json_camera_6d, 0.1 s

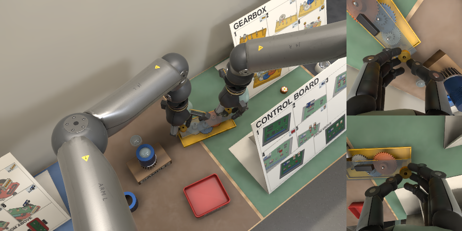R 188 -12 998, 5 46 89, 91 -39 15, 13, tips 0 -13 143, 23 16 147, 0 18 147, -23 5 143. L 21 35 982, 5 46 89, -37 84 -41, 9, tips 0 13 144, 23 -15 147, 0 -13 147, -23 -5 143. Base. Camera 961, -5 -46 -89
{"right": {"position": [0.188, -0.012, 0.998], "rotation": [-0.413, -0.800, 0.436, 0.910, -0.386, 0.154], "gripper": 0.013, "thumb": [0.000, -0.013, 0.143], "index": [0.023, 0.016, 0.147], "middle": [0.000, 0.018, 0.147], "ring": [-0.023, 0.005, 0.143]}, "left": {"position": [0.021, 0.035, 0.982], "rotation": [0.930, 0.304, -0.208, -0.365, 0.836, -0.410], "gripper": 0.009, "thumb": [0.000, 0.013, 0.144], "index": [0.023, -0.015, 0.147], "middle": [0.000, -0.013, 0.147], "ring": [-0.023, -0.005, 0.143]}, "base": [0.000, 0.000, 0.000]}

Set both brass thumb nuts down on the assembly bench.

{"right": {"position": [0.186, -0.015, 0.991], "rotation": [-0.446, -0.786, 0.428, 0.894, -0.410, 0.178], "gripper": 0.000, "thumb": [0.000, -0.005, 0.140], "index": [0.023, 0.007, 0.144], "middle": [0.000, 0.005, 0.143], "ring": [-0.023, 0.007, 0.144]}, "left": {"position": [0.022, 0.031, 0.975], "rotation": [0.942, 0.268, -0.201, -0.330, 0.848, -0.415], "gripper": 0.000, "thumb": [0.000, 0.004, 0.140], "index": [0.023, -0.005, 0.143], "middle": [0.000, -0.005, 0.144], "ring": [-0.023, -0.007, 0.144]}, "base": [0.000, 0.000, 0.000]}
